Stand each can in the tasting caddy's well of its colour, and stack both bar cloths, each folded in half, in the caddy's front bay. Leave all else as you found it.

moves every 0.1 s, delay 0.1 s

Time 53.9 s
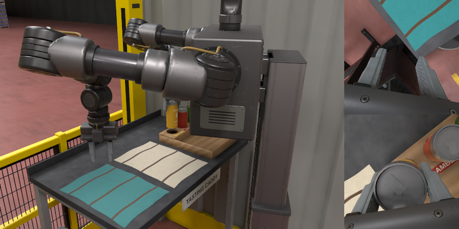C521 R499644632483593533589499546054e465543585 L443633479500600500600500503045e429534428

R500513498
R500512499
R500513499
R500516499
R500518499
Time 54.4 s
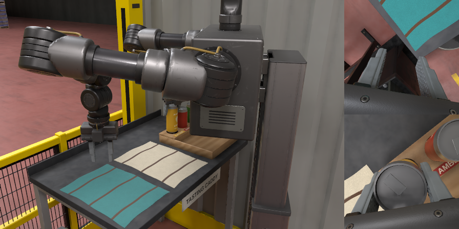C521 R499650631483593533589499546054e464549584 L443633479500600500600500503045e429534428

R500519500
R500518500
R500517499
R501511499
hold
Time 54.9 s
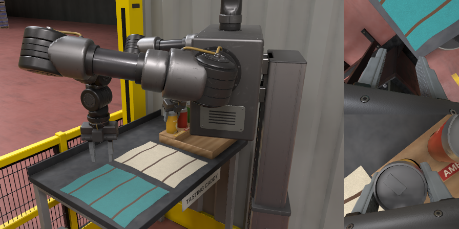C521 R499659632483593533589499546054e464560582 L443633479500600500600500503045e429534428

hold
hold
hold
R500501500499500500518 L490500509500512500500
R500499500 L481500518500525500500
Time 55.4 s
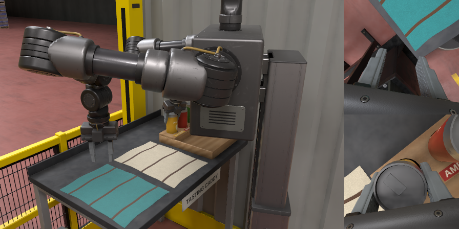C521 R499660631483593533589500546054e464561582 L443633479500600500600500502045e429534428

R500486500 L474500525500534500500
R500469501e500466508 L472499527500537500500
R498454502e501451508 L473499526501535501500
R493446502501497500500e502442501 L476499522501530501500
R480447507506486499500e500448490 L486499513501519501500
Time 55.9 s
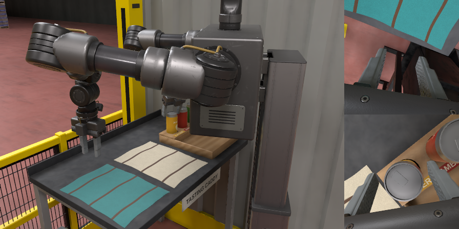C521 R498648632483593533589500547072e464550585 L431633491500600500586500449045e430533436

R465452512512474498473e499456482 L494499505
R455459517516467497500e498470479
R450462518518465497500e497475476 L499500500500500500500
R450463519519466496500
R450463519520466495500
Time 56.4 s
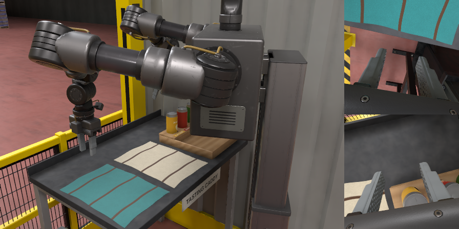C521 R480626638469585542559483579046e464530577 L428632493500600500580500439045e431533440

R450462519522467494500
R449462518524468494500
R449462518525470494500 L500500499
R450463518525471493500e497500483
R450463519527472492500e497502484
